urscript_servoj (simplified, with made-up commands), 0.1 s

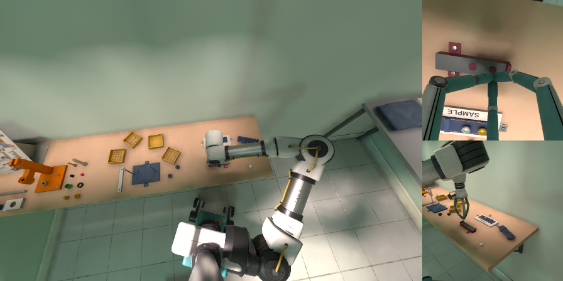R joints 119 17 -106 126 102 -71 13, 434 63 69, 0 0 -100, 0 100 0, 0, tips 0 -6 199, 5 3 200, -6 3 200. Torso joints 253. Base. Camera 149 10 955, 42 10 -90, 22 -98 0
servoj([2.0768, 0.3033, -1.8517, 2.1914, 1.7784, -1.2372, 0.2320])
rq_move(255)
set_thumb([0.000, -0.006, 0.199])
set_index([0.005, 0.003, 0.200])
set_middle([-0.006, 0.003, 0.200])
set_torso([0.253])
set_base([0.000, 0.000, 0.0000])

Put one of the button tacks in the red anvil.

servoj([2.0705, 0.3021, -1.8562, 2.1895, 1.7734, -1.2344, 0.2309])
set_thumb([0.000, 0.000, 0.197])
set_index([-0.002, -0.002, 0.197])
set_middle([0.002, -0.001, 0.197])
